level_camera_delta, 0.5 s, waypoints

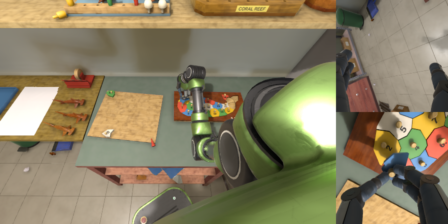R 91 718 604, 1 100 -3, 60 -3 -80, 4, tips 0 -13 145, 12 11 147, -12 7 146. L -529 817 -217, -43 80 43, 68 60 -42, 126, tips 0 75 145, 12 -74 147, -12 -74 147. Base. Head -32 56. Camera 819, 0 83 56, 100 0 0

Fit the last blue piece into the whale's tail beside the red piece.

R728502532499544497497t500501499i500497499m500500500 L500500500 B500500500
